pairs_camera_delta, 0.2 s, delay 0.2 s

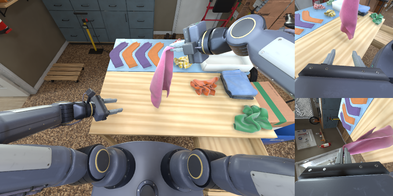R 100 -194 444, -58 -24 78, 36 78 50, 3. L -151 36 582, 68 -7 73, 55 70 -45, 55. Base. Camera 1528, 0 -54 -84

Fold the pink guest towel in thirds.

R: position x=-1 y=-2 z=+0 rotation rx=+0.4 ry=-2.0 rz=-8.1 grip=-3 | L: position x=+0 y=+0 z=+1 | base forward=+0 left=+0 turn_left=+0.0
